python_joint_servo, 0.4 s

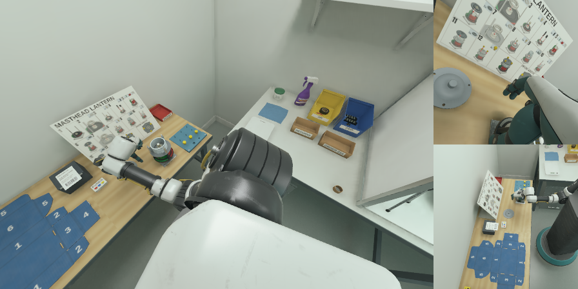R joints 20 -2 85 -28 -75 32, 533 -289 931, -3 -10 -99, 83 -55 3, 74, tips 15 4 125, 24 93 126, 6 94 125, -10 40 66, -22 39 60. Torso joints 460. Base. Head -69 54. Camera 17 -72 1553, 22 -55 -81, -93 -37 0
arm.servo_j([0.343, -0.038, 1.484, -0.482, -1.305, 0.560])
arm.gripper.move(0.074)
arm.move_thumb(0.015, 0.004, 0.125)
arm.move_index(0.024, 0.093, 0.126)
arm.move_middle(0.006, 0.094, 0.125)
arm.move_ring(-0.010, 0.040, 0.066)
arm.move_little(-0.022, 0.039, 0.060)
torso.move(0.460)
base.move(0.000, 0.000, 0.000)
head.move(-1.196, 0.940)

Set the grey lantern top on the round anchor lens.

arm.servo_j([0.550, -0.090, 1.012, -0.490, -1.040, 0.690])
arm.gripper.move(0.039)
arm.move_thumb(0.015, 0.022, 0.125)
arm.move_index(0.024, 0.074, 0.126)
arm.move_middle(0.006, 0.073, 0.125)
arm.move_little(-0.021, 0.039, 0.059)
head.move(-1.195, 0.940)
